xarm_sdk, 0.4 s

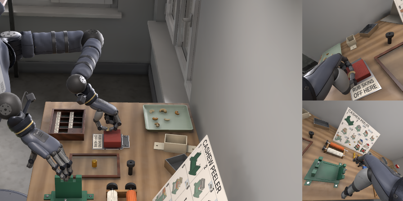R 503 -403 215, 0 0 -100, 100 0 0, 96, tips 15 -12 123, 21 106 124, 4 106 125, -13 107 122, -28 104 102. L 536 68 43, 14 -13 -98, -94 -31 -9, 0, tips 17 -35 105, 19 -55 108, 6 -45 63, -10 -43 56, -22 -42 50. Base. Camera 988 -1451 1121, -17 85 -51, 97 23 6
right.set_servo_cartesian([503.0, -403.4, 215.0, -179.9, 0.2, 90.0])
right.set_gripper_position(850)
right.move_thumb(15.0, -12.0, 123.1)
right.move_index(21.1, 105.6, 124.2)
right.move_middle(4.0, 106.3, 125.3)
right.move_ring(-12.5, 106.7, 121.6)
right.move_little(-28.1, 104.4, 102.2)
left.set_servo_cartesian([536.0, 68.4, 42.8, -174.6, -9.8, -72.5])
left.set_gripper_position(0)
left.move_thumb(16.5, -35.3, 105.5)
left.move_index(18.7, -54.9, 107.9)
left.move_middle(6.4, -45.3, 62.7)
left.move_ring(-10.0, -43.0, 55.9)
left.move_little(-22.0, -41.9, 50.5)
base.move(0.0, 0.0, 0.0)

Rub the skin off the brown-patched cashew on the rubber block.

right.set_servo_cartesian([503.1, -403.5, 214.7, -179.9, 0.2, 90.0])
left.set_servo_cartesian([544.6, 59.5, 38.2, -169.1, -0.4, -72.3])
left.move_thumb(17.9, -39.9, 103.7)
left.move_index(19.7, -48.7, 104.6)
left.move_middle(6.4, -44.5, 62.5)
left.move_ring(-10.2, -42.8, 55.8)
left.move_little(-21.6, -42.0, 50.4)
